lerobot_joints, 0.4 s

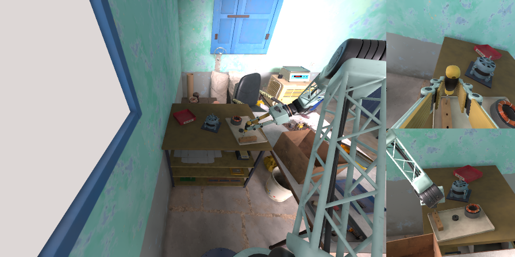R joints 31 60 80 48 76 30, 848 -207 182, 8 79 -60, 99 -2 10, 32. Torso joints 199. Base. Camera 64 211 837, 75 1 -66, 1 -100 0
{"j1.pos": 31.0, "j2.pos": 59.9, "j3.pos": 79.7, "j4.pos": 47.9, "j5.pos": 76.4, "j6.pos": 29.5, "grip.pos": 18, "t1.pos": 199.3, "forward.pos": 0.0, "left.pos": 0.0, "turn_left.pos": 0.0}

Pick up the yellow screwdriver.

{"j1.pos": 30.4, "j2.pos": 60.5, "j3.pos": 78.3, "j4.pos": 47.1, "j5.pos": 76.6, "j6.pos": 32.2, "grip.pos": 13, "t1.pos": 199.3, "forward.pos": 0.1, "left.pos": -0.1, "turn_left.pos": 0.0}
